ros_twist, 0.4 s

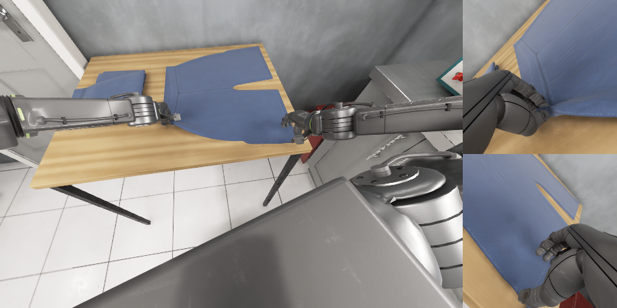R 363 -356 29, 10 -2 -99, 99 -12 10, 50, tips 12 8 105, 18 70 105, 3 71 105, -10 71 102, -23 73 92. L 590 5 15, 9 -3 -100, -96 26 -9, 0, tips 14 -41 101, 19 -51 106, 5 -47 105, -11 -42 102, -24 -43 92. Base. Camera 114 -30 484, 47 -21 -86, -41 -91 0

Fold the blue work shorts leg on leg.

right_twist: {linear: {x: -0.004, y: 0.004, z: -0.006}, angular: {x: 0.00, y: 0.00, z: 0.00}}
right_gripper: {position: 0.051}
right_thumb: {thumb_x: 0.000, thumb_y: 0.000, thumb_z: 0.000}
right_index: {index_x: 0.000, index_y: 0.000, index_z: 0.000}
right_middle: {middle_x: 0.000, middle_y: 0.000, middle_z: 0.000}
right_ring: {ring_x: 0.000, ring_y: 0.000, ring_z: 0.000}
right_little: {little_x: 0.000, little_y: 0.000, little_z: 0.000}
left_twist: {linear: {x: 0.000, y: 0.000, z: 0.000}, angular: {x: 0.00, y: 0.00, z: 0.00}}
left_gripper: {position: 0.000}
left_thumb: {thumb_x: 0.000, thumb_y: 0.000, thumb_z: 0.000}
left_index: {index_x: 0.000, index_y: 0.000, index_z: 0.000}
left_middle: {middle_x: 0.000, middle_y: 0.000, middle_z: 0.000}
left_ring: {ring_x: 0.000, ring_y: 0.000, ring_z: 0.000}
left_little: {little_x: 0.000, little_y: 0.000, little_z: 0.000}
cmd_vel: {linear: {x: 0.000, y: 0.000}, angular: {z: 0.000}}
